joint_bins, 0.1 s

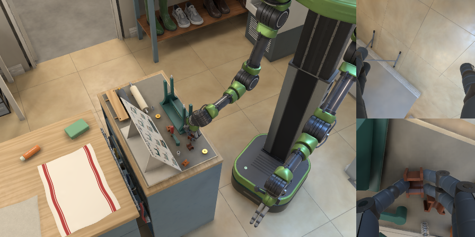R joints 6 12 79 -40 -87 -95, 538 -341 904, 0 0 -100, 1 100 0, 17, tips 0 -17 145, 12 17 147, -12 17 146. L joints 0 37 53 0 -102 0, 727 220 979, 48 0 -88, -88 0 -48, 126, tips 0 75 145, 12 -74 147, -12 -74 147. Torso joints 780. Base. Camera 1464 382 2571, -46 -41 -79, -64 76 -2

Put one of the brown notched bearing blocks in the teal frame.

131 134 131 127 120 122 5 128 127 129 128 128 128 128 129 128 128 128 128 128 128 128 255 128 128 128 128 128 128 128 128 128 128 128 128 128
